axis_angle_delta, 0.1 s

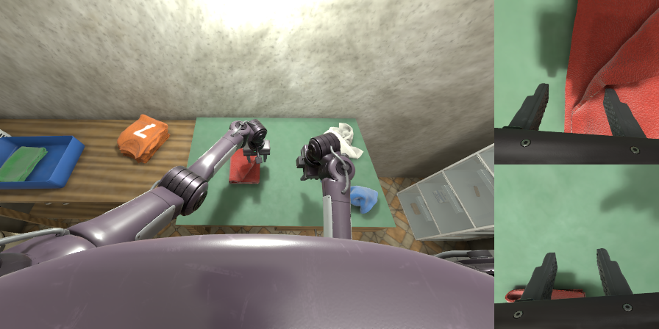R 448 -215 152, 14 0 -99, -99 0 -14, 44. L 565 -47 51, 2 -7 -100, 0 100 -7, 60. Base. Head 0 60. Camera 122 -2 779, 50 0 -87, 0 -100 0

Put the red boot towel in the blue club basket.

right position: 0.0 0.0 0.0; rotation: -1.00 0.08 0.03 0.1
left position: 0.1 0.5 1.4; rotation: -0.89 0.45 -0.02 0.8
base: 0.0 0.0 0.0
head: 0.1 0.0
